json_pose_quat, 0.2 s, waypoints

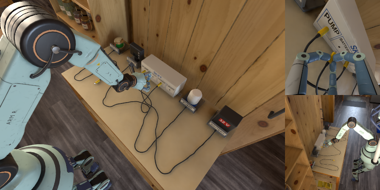R 627 23 887, 75 -1 -66, 28 -90 34, 10, tips 0 -15 132, 9 5 132, -12 8 133. Base. Camera 242 -315 1553, 38 37 -85, 72 -70 1
{"arm": {"position": [0.627, 0.023, 0.887], "rotation": [0.098, 0.887, 0.203, 0.402], "gripper": 0.010, "thumb": [0.000, -0.015, 0.132], "index": [0.009, 0.005, 0.132], "middle": [-0.012, 0.008, 0.133]}, "base": [0.000, 0.000, 0.000]}

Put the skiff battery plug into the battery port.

{"arm": {"position": [0.635, 0.023, 0.887], "gripper": 0.000, "thumb": [0.000, -0.008, 0.127], "index": [0.008, 0.004, 0.132], "middle": [-0.006, -0.002, 0.126]}}
